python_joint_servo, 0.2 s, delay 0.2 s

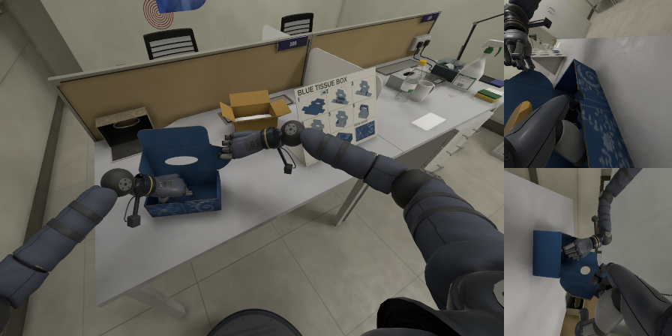R joints 56 39 -64 87 117 -37 -117, 619 -45 151, 69 46 -56, -44 88 18, 30, tips 16 16 107, 16 78 108, 6 44 74, -10 40 66, -22 39 60. L joints 40 39 -50 91 73 -56 -59, 561 147 15, 32 3 -95, -10 100 0, 53, tips 14 0 125, 15 -93 125, 6 -43 74, -10 -41 66, -21 -39 60. Torso joints 647. Base. Head -12 48. Camera 123 -18 607, 66 -14 -74, -21 -98 0
right.servo_j([0.978, 0.673, -1.117, 1.510, 2.047, -0.642, -2.049])
right.gripper.move(0.030)
right.move_thumb(0.016, 0.016, 0.107)
right.move_index(0.016, 0.078, 0.108)
right.move_middle(0.006, 0.044, 0.074)
right.move_ring(-0.010, 0.040, 0.066)
right.move_little(-0.022, 0.039, 0.060)
left.servo_j([0.694, 0.685, -0.876, 1.588, 1.266, -0.977, -1.027])
left.gripper.move(0.053)
left.move_thumb(0.014, 0.000, 0.125)
left.move_index(0.015, -0.093, 0.125)
left.move_middle(0.006, -0.043, 0.074)
left.move_ring(-0.010, -0.041, 0.066)
left.move_little(-0.021, -0.039, 0.060)
torso.move(0.647)
base.move(0.000, 0.000, 0.000)
head.move(-0.215, 0.837)

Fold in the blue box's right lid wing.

right.servo_j([0.992, 0.621, -1.137, 1.481, 2.013, -0.622, -2.017])
right.move_ring(-0.010, 0.040, 0.065)
right.move_little(-0.021, 0.038, 0.059)
left.servo_j([0.682, 0.669, -0.885, 1.542, 1.274, -0.966, -1.058])
left.gripper.move(0.044)
left.move_thumb(0.016, -0.008, 0.126)
left.move_index(0.016, -0.085, 0.127)
left.move_middle(0.006, -0.043, 0.073)
left.move_little(-0.021, -0.039, 0.059)
torso.move(0.646)
head.move(-0.217, 0.837)
